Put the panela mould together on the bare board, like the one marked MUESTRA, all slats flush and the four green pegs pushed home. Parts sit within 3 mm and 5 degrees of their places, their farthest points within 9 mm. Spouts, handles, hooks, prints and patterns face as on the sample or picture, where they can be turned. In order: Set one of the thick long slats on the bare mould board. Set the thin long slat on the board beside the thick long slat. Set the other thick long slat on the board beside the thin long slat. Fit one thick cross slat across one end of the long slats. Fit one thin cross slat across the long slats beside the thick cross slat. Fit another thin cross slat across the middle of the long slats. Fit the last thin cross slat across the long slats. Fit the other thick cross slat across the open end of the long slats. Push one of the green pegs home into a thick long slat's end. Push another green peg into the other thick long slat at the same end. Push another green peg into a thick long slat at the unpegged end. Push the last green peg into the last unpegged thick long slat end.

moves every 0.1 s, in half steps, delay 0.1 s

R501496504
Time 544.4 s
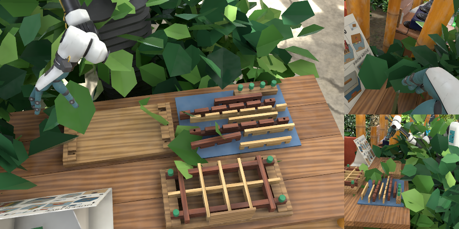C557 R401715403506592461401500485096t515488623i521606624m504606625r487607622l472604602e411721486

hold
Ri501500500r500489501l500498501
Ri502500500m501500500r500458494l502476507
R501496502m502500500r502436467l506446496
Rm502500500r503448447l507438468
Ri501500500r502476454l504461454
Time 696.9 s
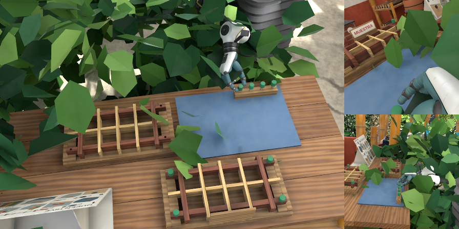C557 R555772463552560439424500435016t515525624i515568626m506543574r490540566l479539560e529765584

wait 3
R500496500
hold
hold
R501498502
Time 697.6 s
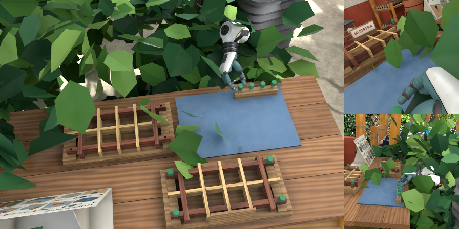C557 R555772464552560439424500435016t515525624i515568626m506543574r490540566l479539560e529765584

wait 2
Rt500505500i500494500
hold
Rt500505500i500494500
Rt500504500i501493500
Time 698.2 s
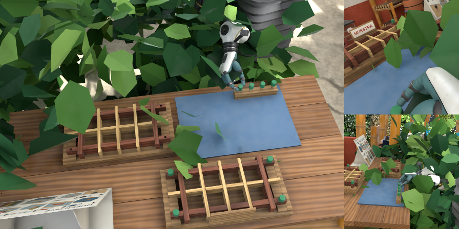C557 R555772464552560439424500435009t515530624i515563626m506543574r490540566l479539560e529765584

Rt500504500i501494500
Rt500501499i501497499
Rt500507498i501493497m500500499r500500498l500500498
Rt501511497i502489496m500500497r500500497
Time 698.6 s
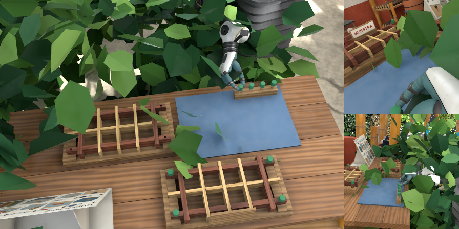C557 R555772464552560439424500435007t515530624i516561626m506543574r490540566l479539560e529765584

R503488500t501513496i501489496l501500497
R503470500t501513496i501489496m500500497r500500497l501501497
R502448499i501488496m500500497r500500497
R499432498m500500497r500500497l500500498
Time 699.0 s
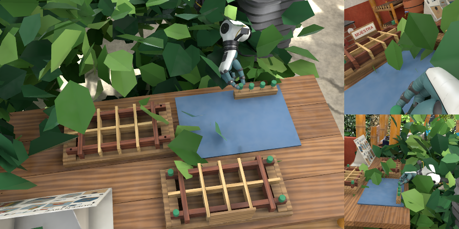C557 R555768464552560439424500435006t515531624i516560625m506544570r490540562l479540556e527764582

R484432487m500500497r500500497l500500498
R460446468
R436466449m500500497r500501497l500501498
R420480439
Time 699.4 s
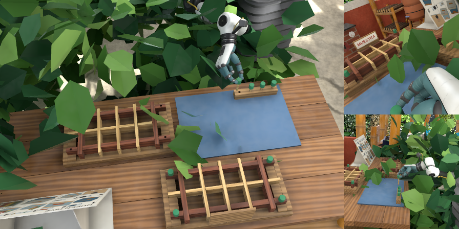C557 R548757458552560439424500435006t515531624i516560625m507544567r490540559l479540554e509755573

R413488434m500500497r500501498l500501498
R409488433
R407488430m500501497r499501498l500501498
R405488428
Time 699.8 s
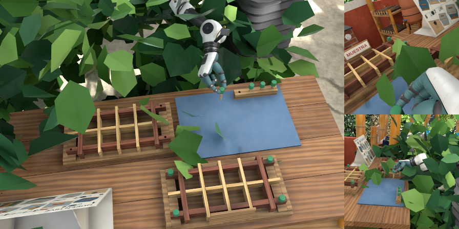C557 R529755445552560439424500435006t515531624i516560625m507544564r490541557l478541552e487730562

R404488427
R404488427t502512497r500502499
R405488428
R404488429
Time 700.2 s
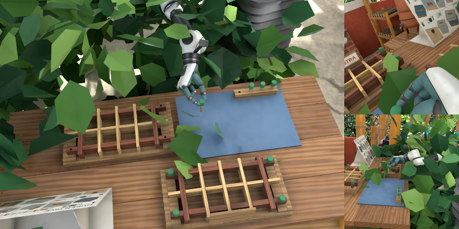C557 R510754430552560439424500435007t516531624i516560625m507545563r490543555l478542551e485723554

R404488429
R407490430
R416492435
R431494446
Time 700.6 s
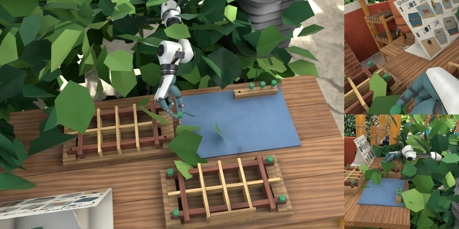C557 R490752416552560439424500435007t516531624i516560625m507545563r490543555l478542551e492728543

R445494457
R464496470
R479496481
R491496492
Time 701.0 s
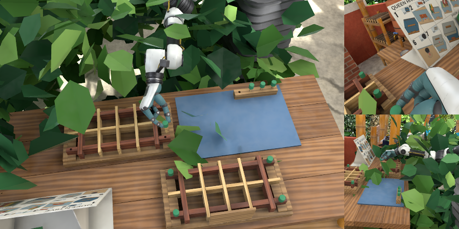C557 R481752409552560439424500435007t516531624i516560625m507545563r490543555l478542551e499728533

hold
hold
hold
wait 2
R504494507
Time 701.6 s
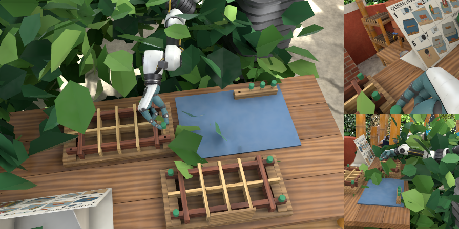C557 R481752408552560439424500435007t516531624i516560625m507545563r490543555l478542551e499728532

hold
hold
hold
R503506503
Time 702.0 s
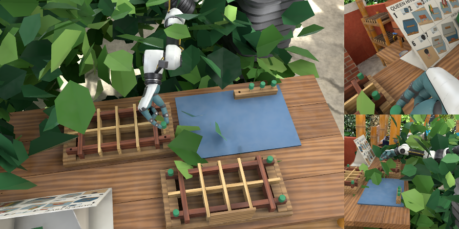C557 R481751409552560439424500435007t516531624i516560625m507545563r490543555l478542551e499728533

R505516503
R505522503
R503518503
R503514503
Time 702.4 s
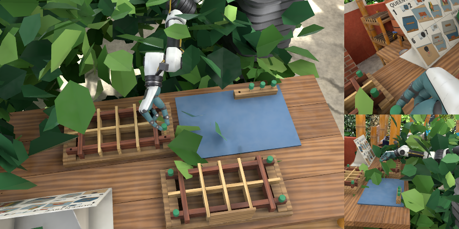C557 R481756409552560439424500435007t516531624i516560625m507545563r490543555l478542551e500729532

R503510503
R503508503
R501508504
R504508505
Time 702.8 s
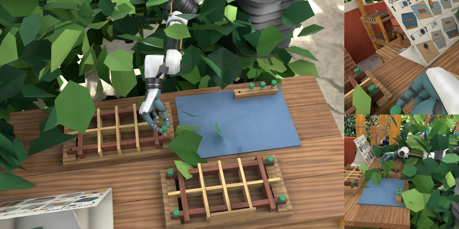C557 R481758409552560439424500435007t516531624i516560625m507545563r490543555l478542551e501730532

R504508505
R504508505
Rt500512496
R503502503
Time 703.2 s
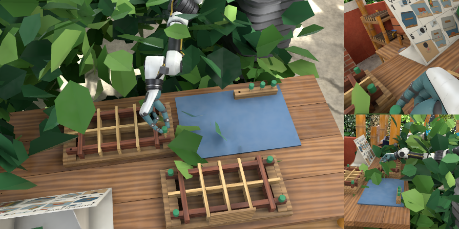C557 R481759409552560439424500435007t516531624i516560625m507545563r490543555l478542551e502730532

hold
hold
R503502503t500518494i503483494r500500501
R503506503t500521493i503480492
R504512505498500501500i504480492
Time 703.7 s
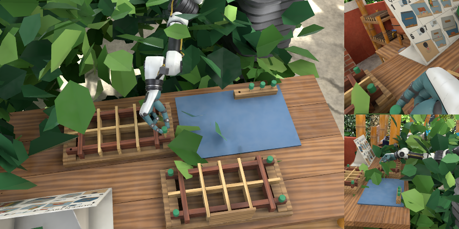C557 R481760409552560439424500435006t516531624i516560625m507545563r490543556l478542551e502731532

R504514505
R504518505i504479492r500500499
R503516503
R503516503
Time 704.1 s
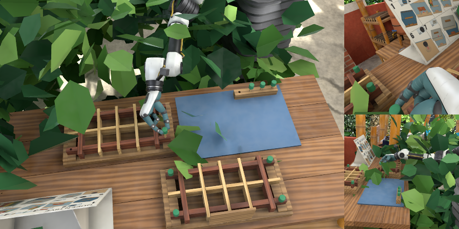C557 R481762409551560438424499435006t517532624i518560626m507545563r490543556l478542551e503731532

R503516503
R503516503
R504516502
R504516502
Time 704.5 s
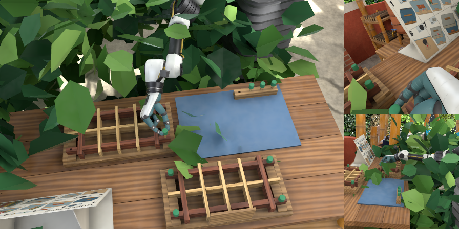C557 R481764409551560438424498435006t517532624i518560626m507545563r490543556l478542551e504732531

R505516503
R504518505
R503518503
R504516502
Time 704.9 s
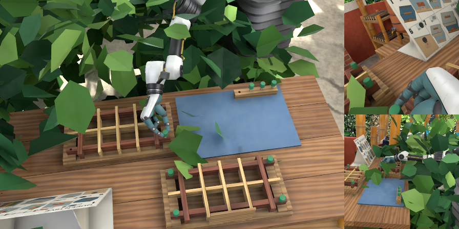C557 R481767409551560438424499435006t517532624i518560626m507545563r490543556l478542551e505733531

R504516502
R503518503
R503518503t501521493i501480492
R504516502
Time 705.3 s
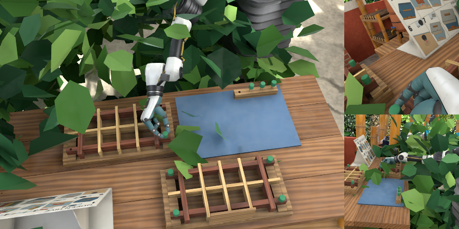C557 R481769409551559438424498435006t517532624i518560626m507545563r490543556l478542551e506733530

R505516503
R505512503
hold
hold
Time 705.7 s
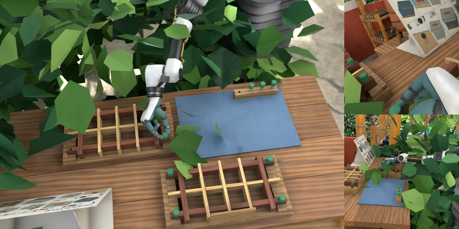C557 R481771409551559438424498435006t517532624i516560625m507545563r490543556l478542551e506733529

R505502503502500499500t500514496i502487496
R504498505t500503499i500497499
R503496503500500500500t500498500i500501500
R504494502t500496500i499503500
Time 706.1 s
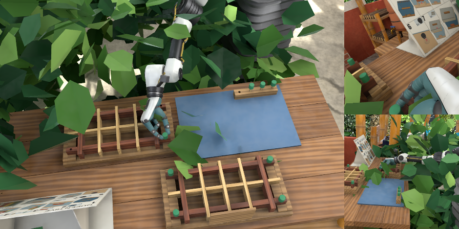C557 R481771409552559438424499435008t518530624i516561626m507545563r490543556l478542551e506733530

R505476503t500494500i500507500m500500501r500499501l500500501
R508458506t498493500i499509500m500499505r500498504l500498504
R520448517501500502500t498496500i499506500m500499504l500499503
R540454532503498500500t498499500m500498508r500498507l501498505
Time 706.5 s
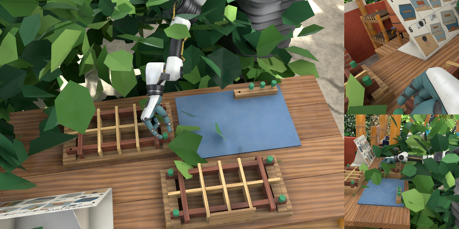C557 R482765410551560438424498435018t516523624i515569626m507544566r490541559l478540554e503733533

R567470551503494500500m500500506r500499505l501500503
R588484567500492500500m500500503r500500504l500500503
R601494577500492500500m500500502r500500502l500500502
R604494577502492499500m500500502r500500502
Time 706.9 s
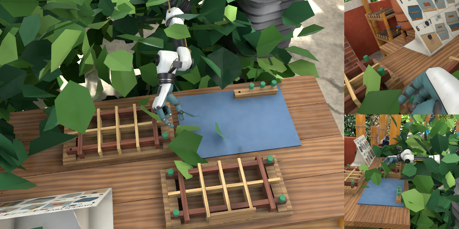C557 R497762421553561441426499432018t515524624i515570626m507543571r490541564l478540557e493733548

R603494575502492499500l500500501
R603494575502490499500l500500501
R602496574502490499500m499501501r500500501
R602496574501490502500
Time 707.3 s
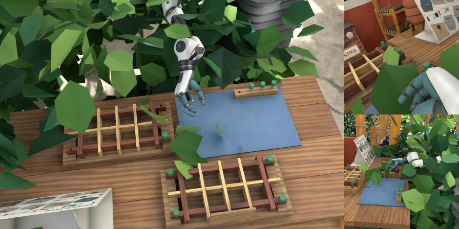C557 R518761436556561445430499429018t515524624i515570626m507543573r490540566l478540559e486728558

R602496574501492502500
R602496574503492500500l501499501
R599496571503492500500
R594496568503492500500
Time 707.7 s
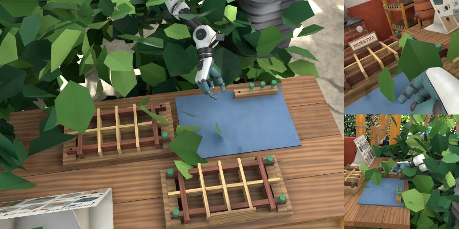C557 R537761451558563448434500425018t515524624i515570626m506544574r490540566l479539559e489734566

R583496558500492500500
R572496549500492500500
R554498536
R538498526
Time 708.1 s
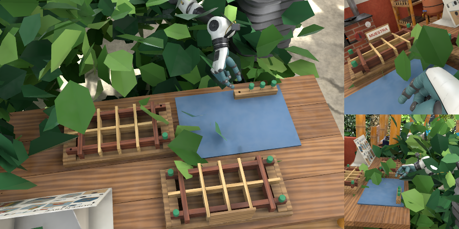C557 R551760461560563451437500422018t515524624i515570626m506544574r490540566l479539560e502749574

R520498512
hold
R503498500
hold
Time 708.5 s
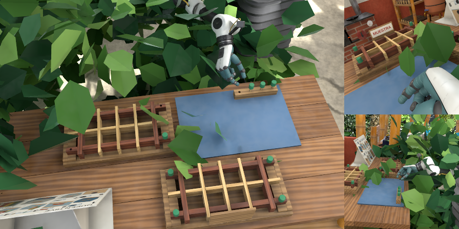C557 R554760462560563451437500422018t515524624i515570626m506544574r490540566l479539560e505752575

hold
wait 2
R503500497
hold
hold
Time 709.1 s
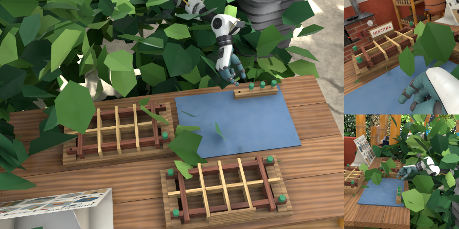C557 R554761462561563451437500422018t515524624i515570626m506544574r490540566l479539560e506753575

hold
B500501499
B501509491
B502524478
R510496502501498502500 B504540463
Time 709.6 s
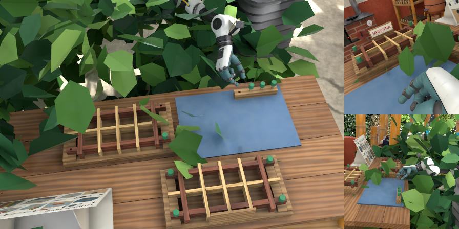C557 R552761463560563450436501423018t515524624i515570626m506544574r490540566l479539560e510753579

B505551454
B505553452
B505548456
B504535467
